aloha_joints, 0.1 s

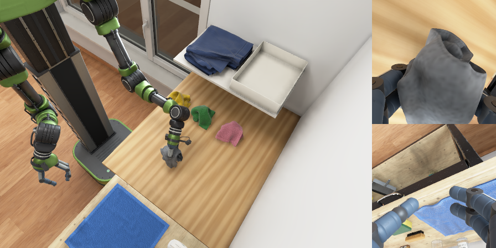R joints 13 -13 145 -43 -107 -95, 376 -362 231, 41 -11 -91, 33 94 4, 37, tips 0 -27 146, 12 27 146, -12 27 146. L joints -4 18 87 48 -77 118, 624 76 120, 11 -22 -97, 39 -89 25, 21, tips 0 19 146, 12 -21 147, -12 -19 147. Torso joints 672. Base. Camera 953 -297 1241, -30 43 -85, 77 64 5
[-0.064, 0.313, 1.514, 0.829, -1.350, 2.061, 0.17, 0.000, 0.019, 0.146, 0.012, -0.021, 0.147, -0.012, -0.019, 0.147, 0.220, -0.235, 2.522, -0.746, -1.864, -1.664, 0.29, 0.000, -0.027, 0.146, 0.012, 0.027, 0.146, -0.012, 0.027, 0.146, 0.672, 0.000, 0.000, 0.000]

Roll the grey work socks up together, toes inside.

[-0.021, 0.330, 1.491, 0.941, -1.310, 2.020, 0.14, 0.000, 0.017, 0.145, 0.012, -0.018, 0.146, -0.012, -0.018, 0.147, 0.220, -0.236, 2.523, -0.746, -1.863, -1.664, 0.29, 0.000, -0.028, 0.145, 0.012, 0.027, 0.146, -0.012, 0.027, 0.146, 0.672, 0.000, 0.000, 0.000]
